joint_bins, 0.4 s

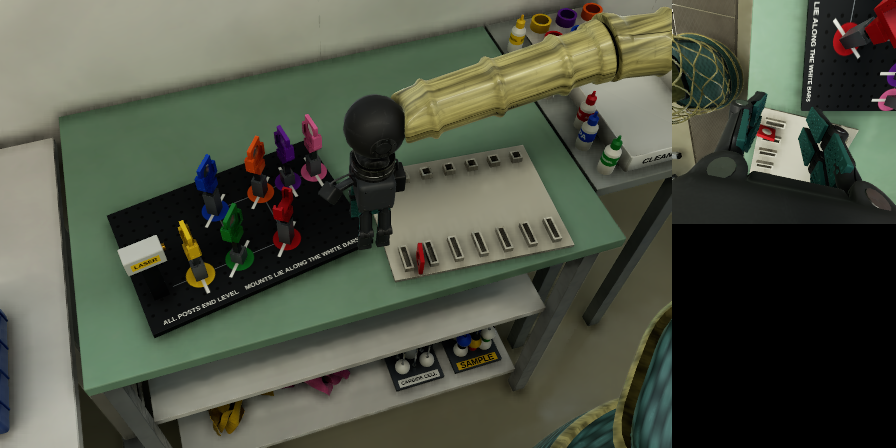R joints 122 30 71 112 115 79 4, 627 -1 943, 1 0 -100, 95 -32 1, 54. Torso joints 460. Camera 82 354 1849, 51 -27 -81, -49 -87 -1

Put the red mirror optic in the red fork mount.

129 157 111 161 111 117 146 124 128
